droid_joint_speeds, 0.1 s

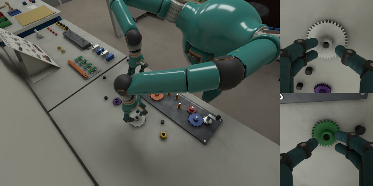R joints 138 74 -106 124 101 -69 68, 442 -168 47, 5 1 -100, 99 11 5, 27, tips 0 -23 145, 12 21 147, -12 22 147. L joints 132 33 -104 61 -61 79 55, 606 24 43, -6 0 -100, 99 11 -6, 27, tips 0 23 146, 12 -21 147, -12 -22 147. Torso joints 352. Base. Camera 747 326 639, -32 -52 -79, -77 62 -10

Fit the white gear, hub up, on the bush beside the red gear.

[0.00, 0.00, 0.00, 0.01, 0.00, 0.00, 0.01, 0.78, 0.000, 0.000, 0.000, 0.000, 0.000, 0.000, 0.000, 0.000, 0.000, -0.04, 0.00, -0.02, 0.06, -0.03, -0.07, 0.04, 0.78, 0.000, 0.000, 0.000, 0.000, 0.000, 0.000, 0.000, 0.000, 0.000, 0.000, 0.000, 0.000, 0.00]
